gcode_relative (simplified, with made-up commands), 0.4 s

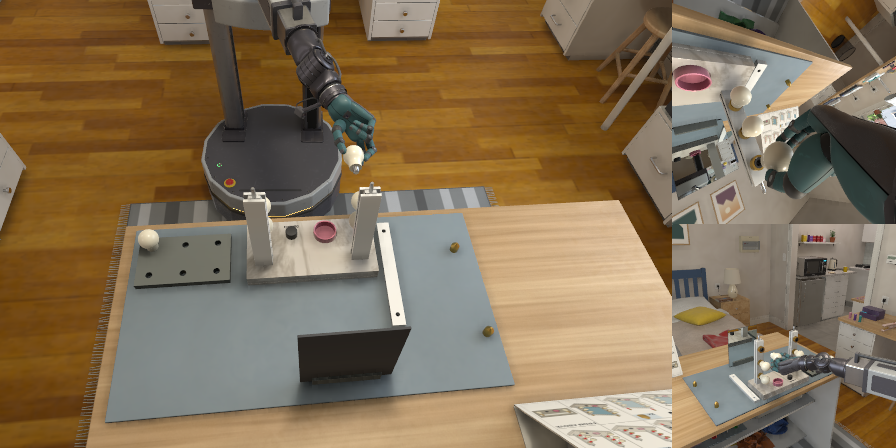R 737 252 235, 100 -1 8, 5 84 -55, 36, tips 16 18 122, 24 69 123, 6 69 123, -8 28 64, -17 31 56. Base. Camera 1414 148 973, -56 6 -83, 4 100 5

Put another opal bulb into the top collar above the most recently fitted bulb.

G91 G1 X21.4 Y14.4 Z-0.1 A-5.4 B-1.2 C1.1 S21.3
